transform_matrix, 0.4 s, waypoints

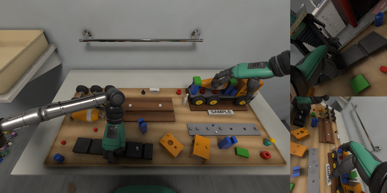R 445 -304 940, 1 0 -100, 55 83 1, 96, tips 15 -12 123, 21 106 124, 4 106 125, -13 107 122, -28 104 102. L 307 123 768, 0 0 -100, 100 -10 0, 50, tips 16 -14 124, 24 -79 125, 6 -79 125, -10 -40 59, -21 -40 53. Base. Head 0 43. Camera 136 0 1290, 64 0 -77, 0 -100 0
right matrix: -0.834 0.552 0.009 0.445 0.552 0.834 0.003 -0.304 -0.006 0.008 -1.000 0.940; gripper: 0.096; thumb: 0.015 -0.012 0.123; index: 0.021 0.106 0.124; middle: 0.004 0.106 0.125; ring: -0.013 0.107 0.122; little: -0.028 0.104 0.102
left matrix: 0.097 0.995 0.002 0.307 0.995 -0.097 -0.004 0.123 -0.004 0.002 -1.000 0.768; gripper: 0.050; thumb: 0.016 -0.014 0.124; index: 0.024 -0.079 0.125; middle: 0.006 -0.079 0.125; ring: -0.010 -0.040 0.059; little: -0.021 -0.040 0.053
base: 0.000 0.000 0.000
head: 0.001 0.751

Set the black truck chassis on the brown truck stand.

left matrix: 0.080 0.997 0.002 0.307 0.997 -0.080 -0.004 0.123 -0.004 0.002 -1.000 0.791; gripper: 0.035; thumb: 0.015 -0.035 0.121; index: 0.023 -0.068 0.124; middle: 0.006 -0.067 0.123; ring: -0.010 -0.041 0.057; little: -0.021 -0.041 0.052
head: 0.002 0.751
